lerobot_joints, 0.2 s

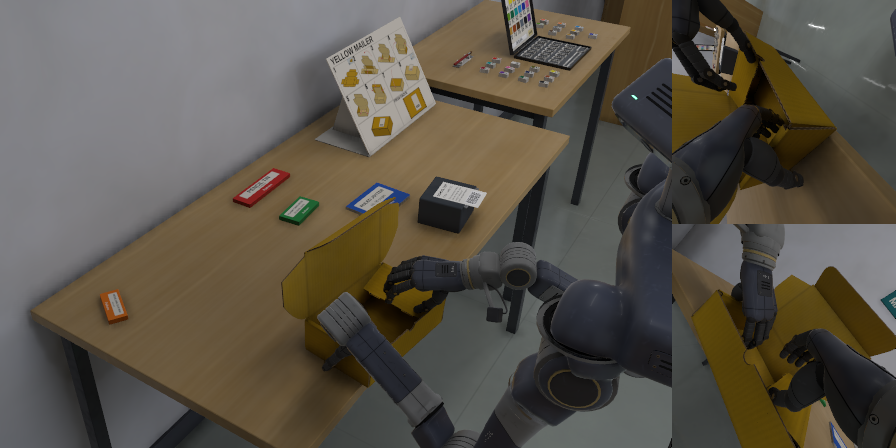R joints 0 -4 -25 123 -6 -52 -12, 460 -41 85, 54 3 -84, 72 50 48, 50, tips 16 16 124, 21 81 125, 4 81 125, -12 80 121, -28 83 109. L joints 11 28 -17 91 41 -92 -89, 518 94 23, 44 2 -90, 12 99 9, 80, tips 14 -2 126, 20 -100 125, 4 -94 125, -13 -92 121, -28 -93 107. Torso joints 500. Base. Camera -26 977 1040, 44 -70 -57, -84 -54 1
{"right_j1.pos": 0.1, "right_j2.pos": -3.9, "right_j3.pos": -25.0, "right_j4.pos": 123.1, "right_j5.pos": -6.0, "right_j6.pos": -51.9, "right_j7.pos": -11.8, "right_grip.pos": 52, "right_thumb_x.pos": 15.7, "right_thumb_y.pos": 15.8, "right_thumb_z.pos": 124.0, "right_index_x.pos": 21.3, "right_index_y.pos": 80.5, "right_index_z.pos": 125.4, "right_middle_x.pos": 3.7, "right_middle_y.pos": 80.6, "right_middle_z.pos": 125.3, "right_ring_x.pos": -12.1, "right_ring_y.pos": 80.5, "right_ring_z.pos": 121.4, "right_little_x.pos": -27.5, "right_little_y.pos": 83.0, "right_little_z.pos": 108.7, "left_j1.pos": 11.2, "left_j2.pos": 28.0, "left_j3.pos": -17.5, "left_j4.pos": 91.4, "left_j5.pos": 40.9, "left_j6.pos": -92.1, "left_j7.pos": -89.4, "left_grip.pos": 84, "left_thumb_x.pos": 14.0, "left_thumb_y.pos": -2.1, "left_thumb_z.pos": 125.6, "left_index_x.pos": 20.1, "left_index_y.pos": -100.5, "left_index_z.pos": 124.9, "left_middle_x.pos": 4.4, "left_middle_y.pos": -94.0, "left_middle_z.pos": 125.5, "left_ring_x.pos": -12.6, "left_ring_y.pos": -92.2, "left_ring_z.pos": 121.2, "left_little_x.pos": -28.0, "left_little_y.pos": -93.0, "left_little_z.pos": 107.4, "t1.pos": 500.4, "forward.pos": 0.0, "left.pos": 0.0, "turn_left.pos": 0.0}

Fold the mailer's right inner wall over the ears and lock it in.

{"right_j1.pos": 2.5, "right_j2.pos": -6.4, "right_j3.pos": -18.8, "right_j4.pos": 126.2, "right_j5.pos": 14.5, "right_j6.pos": -47.8, "right_j7.pos": -29.3, "right_grip.pos": 64, "right_thumb_x.pos": 17.7, "right_thumb_y.pos": 3.8, "right_thumb_z.pos": 124.0, "right_index_x.pos": 21.3, "right_index_y.pos": 80.7, "right_index_z.pos": 125.4, "right_middle_x.pos": 3.7, "right_middle_y.pos": 80.6, "right_middle_z.pos": 125.2, "right_ring_x.pos": -12.1, "right_ring_y.pos": 80.6, "right_ring_z.pos": 121.5, "right_little_x.pos": -27.4, "right_little_y.pos": 82.5, "right_little_z.pos": 109.1, "left_j1.pos": 11.0, "left_j2.pos": 27.4, "left_j3.pos": -18.0, "left_j4.pos": 91.0, "left_j5.pos": 39.5, "left_j6.pos": -91.1, "left_j7.pos": -89.5, "left_grip.pos": 68, "left_thumb_x.pos": 14.7, "left_thumb_y.pos": -3.5, "left_thumb_z.pos": 125.9, "left_index_x.pos": 21.0, "left_index_y.pos": -95.1, "left_index_z.pos": 126.2, "left_middle_x.pos": 4.4, "left_middle_y.pos": -93.8, "left_middle_z.pos": 125.5, "left_ring_x.pos": -12.6, "left_ring_y.pos": -92.0, "left_ring_z.pos": 121.2, "left_little_x.pos": -28.1, "left_little_y.pos": -93.0, "left_little_z.pos": 107.3, "t1.pos": 499.9, "forward.pos": 0.0, "left.pos": -0.1, "turn_left.pos": 0.0}
